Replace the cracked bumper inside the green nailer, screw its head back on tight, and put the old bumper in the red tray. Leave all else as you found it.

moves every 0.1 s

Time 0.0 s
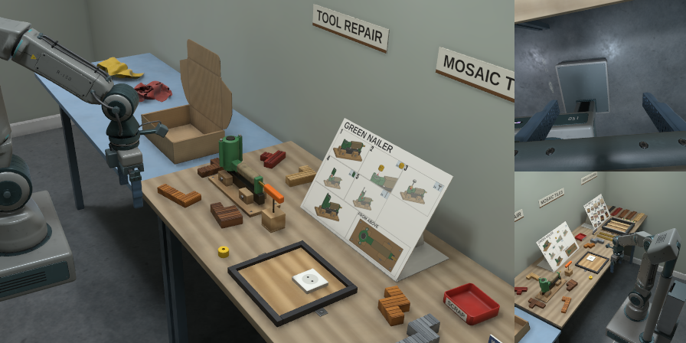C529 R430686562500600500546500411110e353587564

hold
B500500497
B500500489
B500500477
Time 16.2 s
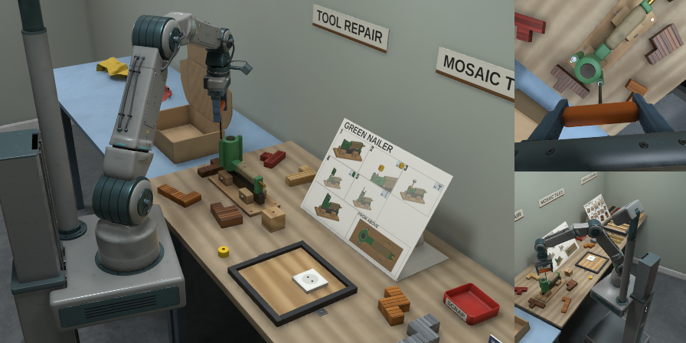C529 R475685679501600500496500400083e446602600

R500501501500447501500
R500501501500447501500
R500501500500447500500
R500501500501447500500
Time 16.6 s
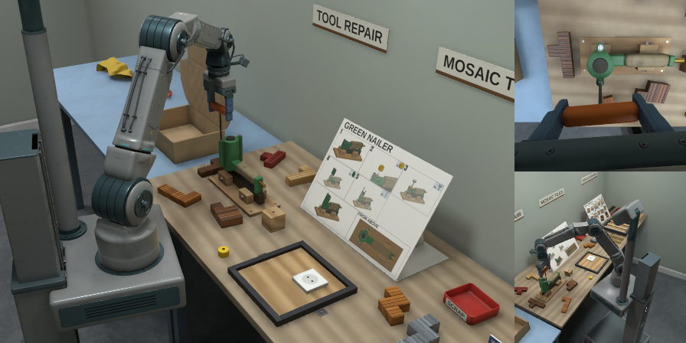C529 R475685679501600500569499427083e451602599

R500501500500447501500
R500501501500447501500
R500501501500447500500
R499501500500447500500
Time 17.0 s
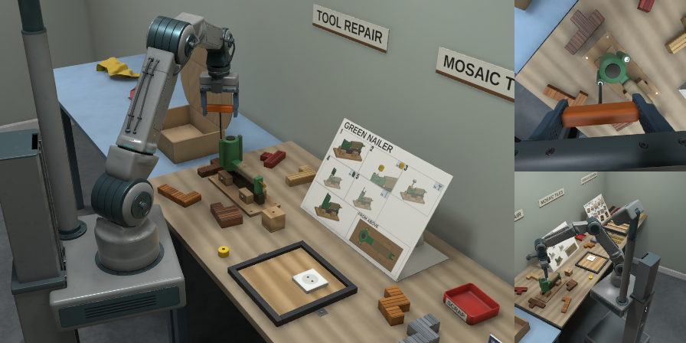C529 R475685679500600500600500498083e455603597

R500501500500447501500
R500501500500447501500
R500501500500447501500
R500501500500447500500
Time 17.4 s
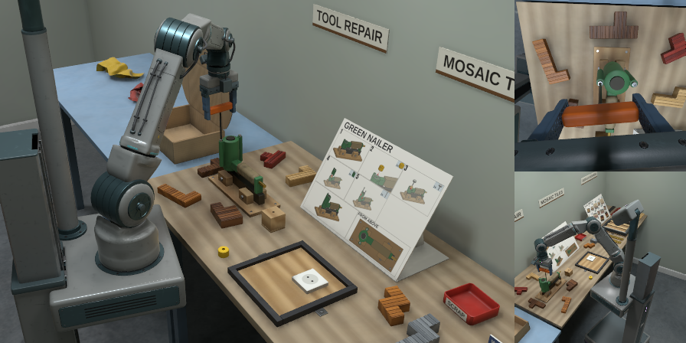C529 R475685679500600500571500570083e460604596

R500501499500447501500
R500501499500447501500
R500501499500447501500
R500501499500447500500
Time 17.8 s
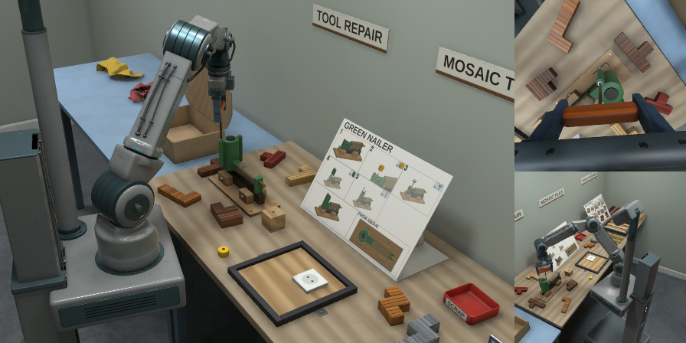C529 R475685679500600500499500600083e465605594

R500501499500448501500
R501501499500448501500
R501501499500451501500
R500497499
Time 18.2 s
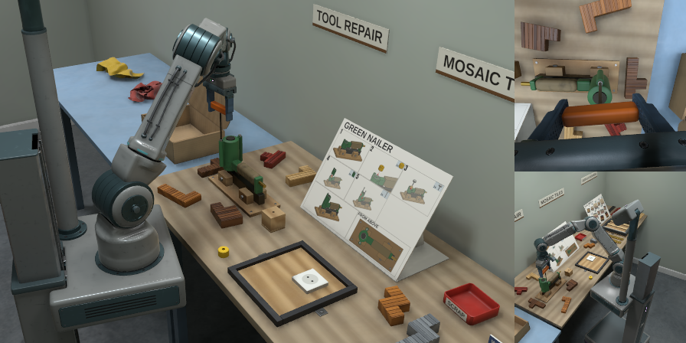C529 R475685679500600500433500574083e471607593

R500493500500501500500
R500493500500527499500
R500497500500545499500
R500499500500552500500
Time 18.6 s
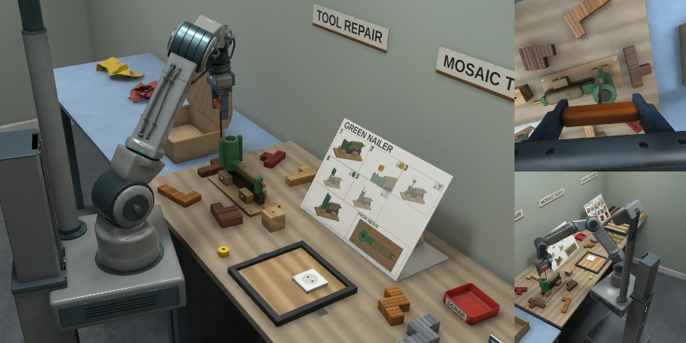C529 R475683679500600500474500596083e468606593

R500500500500553500500
R500500500500553500500
R499499500500553500500
R500499500500553500500
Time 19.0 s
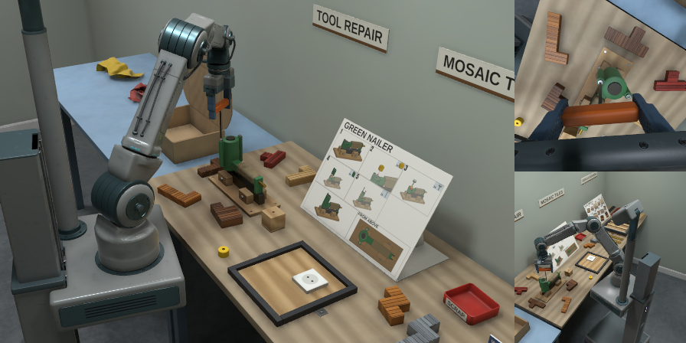C529 R475683679500600500551500586083e462604594

R500500500500554499500
R500500500500554499500
R500500500500553500500
R501499500500553500500
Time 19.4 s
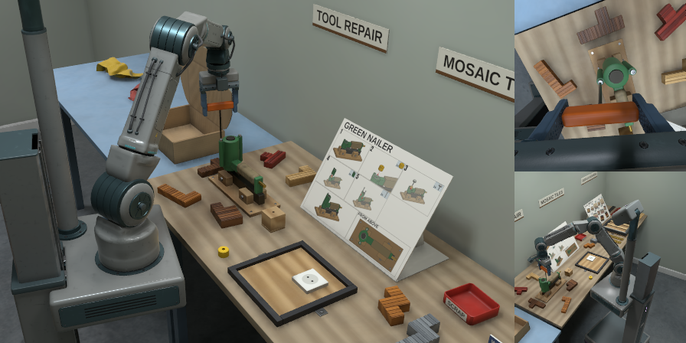C529 R475683679500600500597500523083e457603596

R501499500500553500500
R500500500500553500500
R500500500500554500500
R500500500500554500500
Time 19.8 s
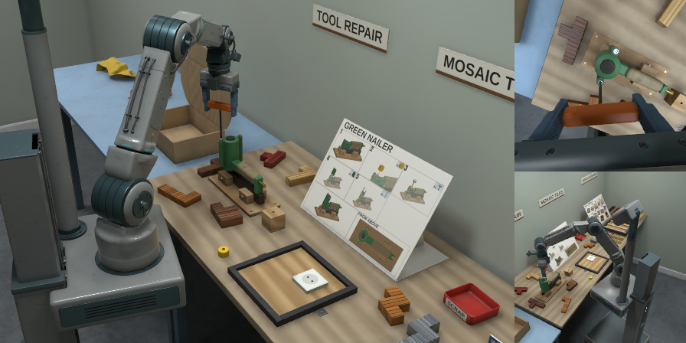C529 R475683679500600500584500445083e453602597

R500500500500553500500
R500500499500553499500
R500499499500553499500
R500499499500553500500
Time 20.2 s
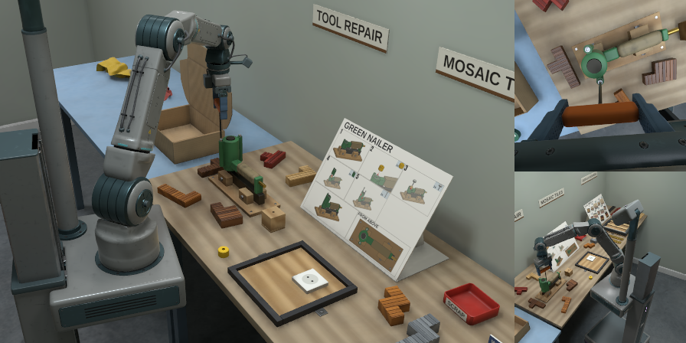C529 R475683679500600500519500402083e449602598

R501500500500554500500
R501500500500554500500
R500500499500553499500
R499500499500553499500
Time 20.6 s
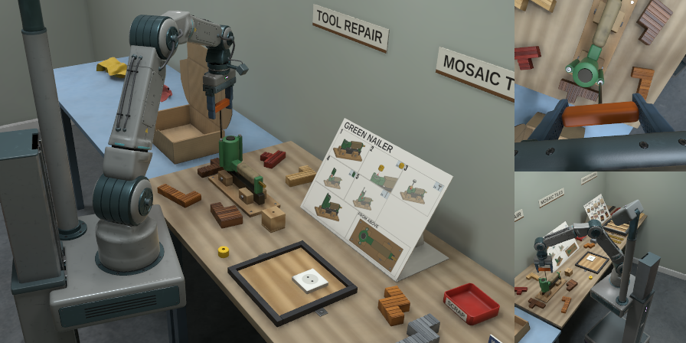C529 R475683679500600499442500418083e445602600

R499499499501553500500
R500499500501553500500
R500500500500550499500
R500503500500532499500
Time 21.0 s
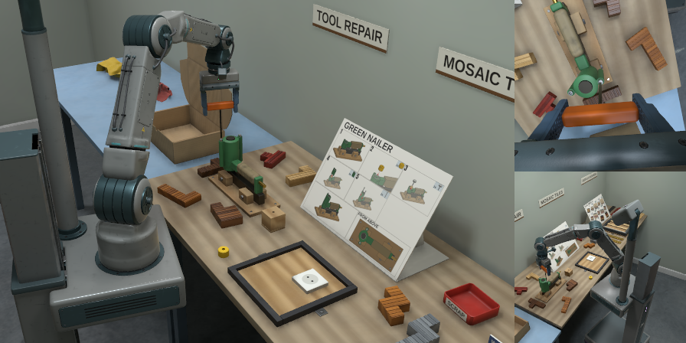C529 R475683679500600500402500479083e441602601

R499505500500511500500
R500505499
R500504499
R500503500500500500500
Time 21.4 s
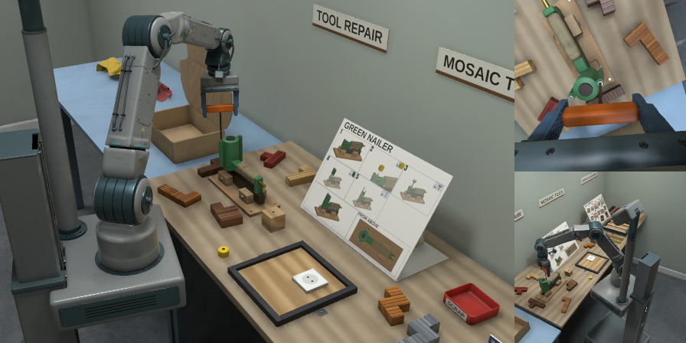C529 R475685679500600500401500483083e441602602

hold
hold
R500501500500477500500
R500502500500455500500
R501502500500446500500
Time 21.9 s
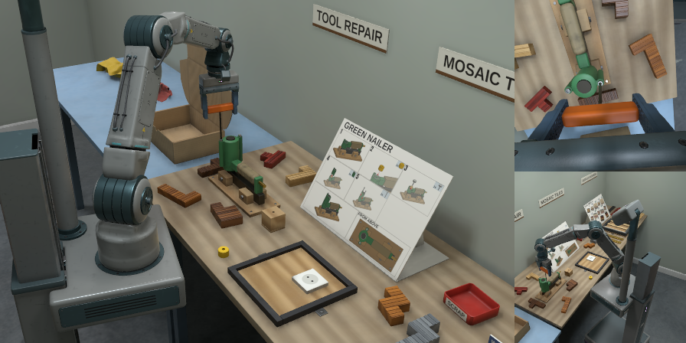C529 R475685679501600500412501452083e442602601

R501502501500445501500
R501502501499445501500
R500502501500445500500
R500502500501445500500
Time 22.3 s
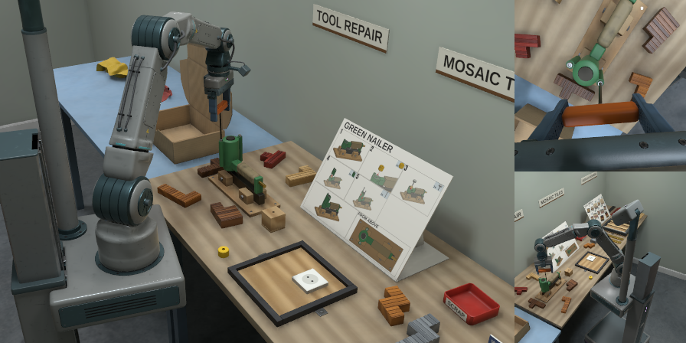C529 R475685679501600500475500403083e446602600

R500502500500445501500
R501502501500445501500
R500502501500445500500
R500502501500445500500
